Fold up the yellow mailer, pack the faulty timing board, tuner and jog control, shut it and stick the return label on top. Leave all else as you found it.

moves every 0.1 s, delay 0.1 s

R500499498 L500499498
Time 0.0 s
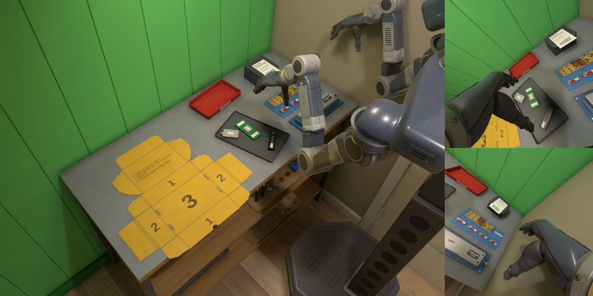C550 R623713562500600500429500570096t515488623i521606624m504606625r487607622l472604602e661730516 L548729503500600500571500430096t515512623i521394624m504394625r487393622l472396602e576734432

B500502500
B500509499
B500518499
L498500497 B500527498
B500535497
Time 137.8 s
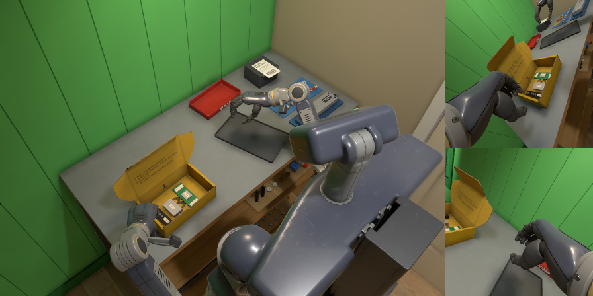C550 R517741488450586490417455533030t515524624i521569625m504571625r488570621l472572610e595762439 L450742380499597526502526403030t515476624i521430626m504431625r487429622l472428609e479759306

Rt500505499i500497499m500497499
Rt500498501i500502500m500498500
hold
R500500499
hold
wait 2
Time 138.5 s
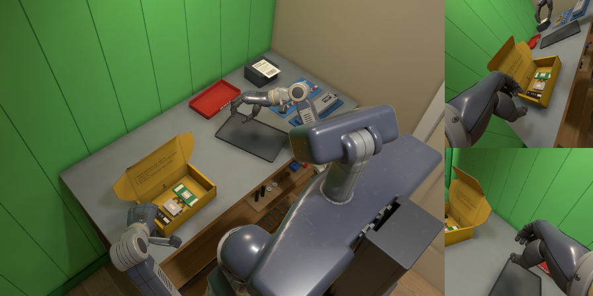C550 R516741488450586491417455533029t515525625i521569625m504569625r488570621l472571610e595762439 L450742380499597526502526403030t515476624i521430626m504431625r487429622l472428609e479759306

B498503501
B491513503
B483526506
B476538508
R498496492 B472543510
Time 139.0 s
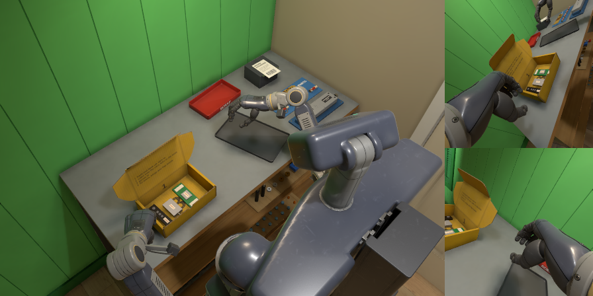C550 R512741477450586490417455532029t515525625i521569625m504569625r488570621l472571610e590762428 L447742367499597525504525403030t515476624i521430626m504431625r487429622l472428609e477759293

B471543510
B475537508
B483526505
B493511503
hold
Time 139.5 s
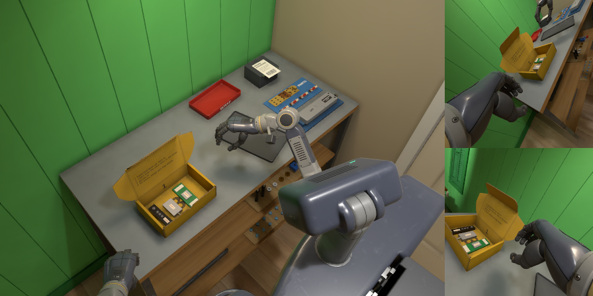C550 R503741453450586489416455529029t515525625i521569625m504569625r488570621l472571610e583762409 L441742342498596527507527404030t515476624i521430626m504431625r487429622l472428609e473759271

hold
hold
hold
hold
hold
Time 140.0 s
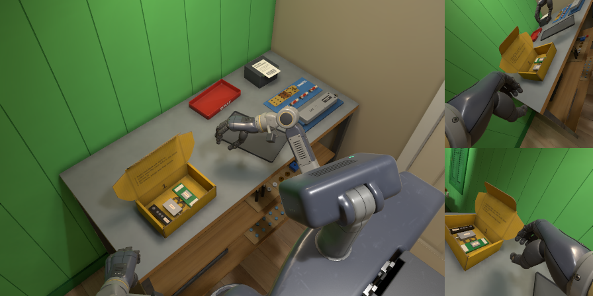C550 R503741455450586489416455529029t515525625i521569625m504569625r488570621l472571610e583762410 L441742344498597526507526404030t515476624i521430626m504431625r487429622l472428609e473759272

hold
hold
hold
R501499500498506503500 L493498514505493496500
R501498500495513505500 L486498529510486493500
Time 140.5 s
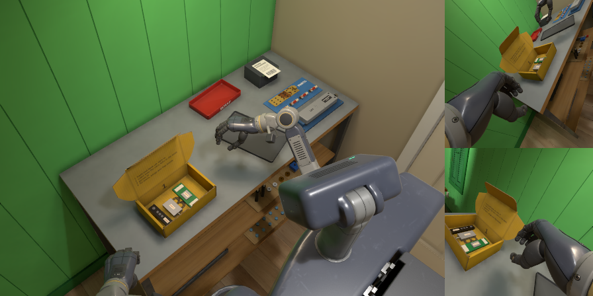C550 R503741455449585490417454533029t515525625i521569625m504569625r488570621l472571610e583763409 L440742347499596528511528405030t515476624i521430626m504431625r487429622l472428609e473760273

R500498501494515506500 L483498535512483492500
R499498502494515506500 L483498536512482491500
R498498503494515506500 L483497536512482491500
R496498504494515506500 L483497536512483492500
R493498505494515506500 L482498536513483492500
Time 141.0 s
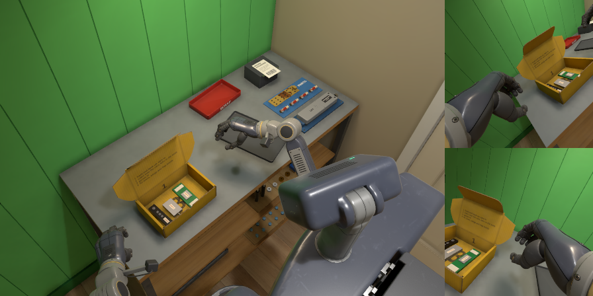C550 R501740457437578496436451559029t515525625i521569625m504569625r488570621l472571610e582767399 L431740367503588548545542421030t515476624i521430626m504431625r487429622l472428609e475763282

R489498507494514506500 L481498538513482492500e500503515
R483498511495513506500 L480498539512483492500
R478498515495513506500 L478497540511484492500i500501500r500501500l500501500
R474498517495512505500 L476498541511485493500
R472497518496510504500 L476498540510486494500
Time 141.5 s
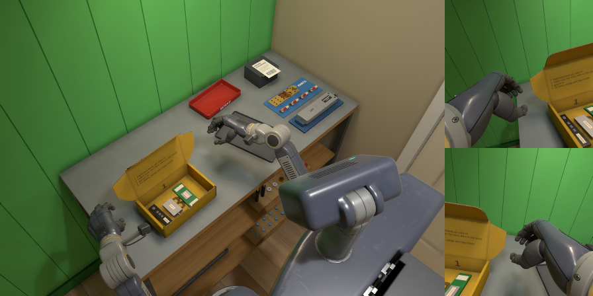C550 R491739465430571505458453578029t515525625i521569625m504569625r488570621l472571610e578767399 L419739390498575566572547448030t515476624i521431626m504431625r487430622l472428609e472763292

R471497518497509503500 L476497539509486494500t500496500i500503499m500501500
R473497517498508503500 L477496537509488495500t500500501i500501500
R484498510499505502500 L486497523506492497500t500498500i500502500
R495499503 Lt499501500i500499500
L500499499i500499500
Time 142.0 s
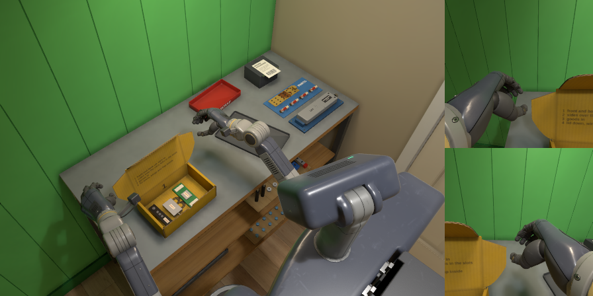C550 R479738472428568510469455583029t515525625i521569625m504569625r488570621l472571610e571764404 L410738405492568573582545466027t515474624i521433625m504431625r487430622l472428609e467761302

hold
hold
R501500500
hold
R502500500
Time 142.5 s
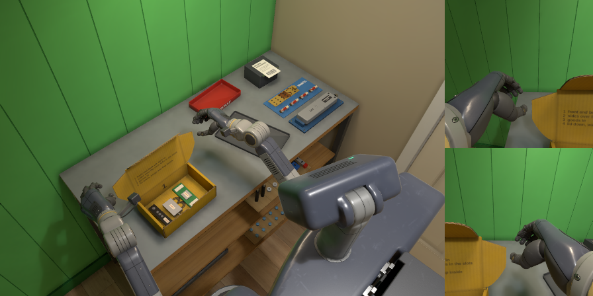C550 R480738472428568510469454583029t515525625i521569625m504569625r488570621l472571610e571764404 L410738405492568573583545467028t515475624i521432625m504431625r487430622l472428609e467761302

hold
hold
hold
R491503490t500503499i500499500r500498500l500498500 L510503508t500498500i500501500r500502500l500502500
R482507480t500508499i500497500m500499500r500494500l500495500 L520507517t501493499i500503499m500501500r500506500l500506500
R479509475t500505500i500495500m500495500r500495500l500495500 L525509521t500496500i500505500m500504500l500505500
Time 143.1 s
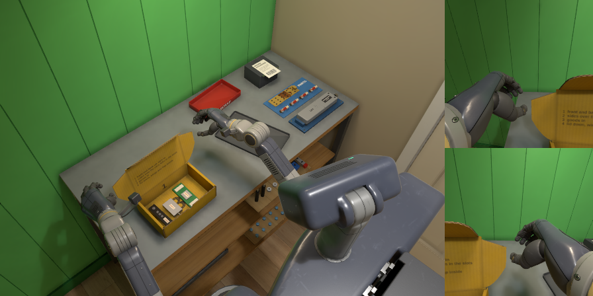C550 R477739470428568510469454583027t515527624i521569625m504569625r488568621l472570610e570765402 L413739407492568573582545466027t515474624i521432625m504431625r487432622l472430609e469762304

R481508477t500503500r500495500l500494499 L523508520t500497500m500504500r500506500l500505500e505502509
R488504486t500502500i500495500m500495500r500495500l500494499 L514504512t500498501i500503501m500504501r500506500l500505500
Rt500503500i500495500m500495500r500495500l500494500 L505501503i500504500m500504500r500506500l500505500
Ri500495500m500495500r500495500l500495500 Lt500497500i500505500m500505500r500506500l500505500
R501499499t499503500i500495500m500495500r500495500l500495500 Lt500495500i500506500m500506500r500506500l500505500
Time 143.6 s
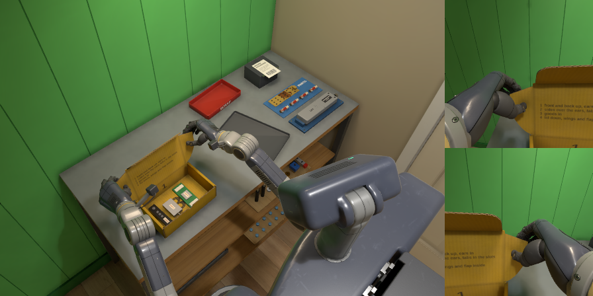C550 R470742463428568511469454583015t516532624i521562625m504562625r488560621l472561609e569766400 L420742414492568573583546467016t515469624i521438626m504437626r487441622l472438609e471763306

Rt499504500i500501500m500495500r500495500l500495500 Lt500495500i500505500m500505500r500506500l500505500
Rt500499500i500501500m500495500r500495500l500495500 Lt500501500i500501500m500505500r500505500l501505500
Rm500495500r500499500 Lt500501499m500506499r500502499l501505500
Rm500495500 Lm500505500
Rt500507498i500496499m500500499r500498499l500501500 Lt500494499i500504499m500500499r501502499l500502500
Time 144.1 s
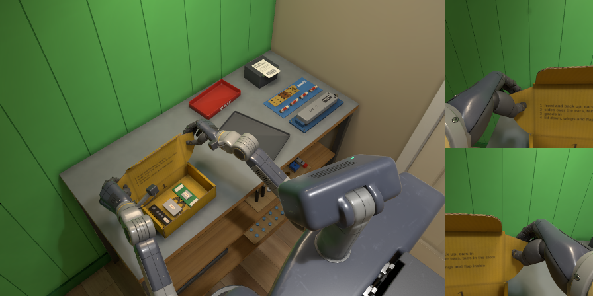C550 R470742463428568510469454583009t515533624i521561626m504554626r488555622l472553609e569766400 L420742414492568573582546466009t515468624i521441626m504446625r487448622l473446609e471763306

Rt501514496i500493498m500499498 Lt501488497i500507498m500500499
Rt502518494i499491497m500498497 Lt501482495i499510497m500501499
R501499498m500496498r500497499 Lt501482494m500502499r500503499
Rt501514495 L500499499500500500500i499509497m500502499
Rt501513496 Lt501483494i500509497m501503499l500501500
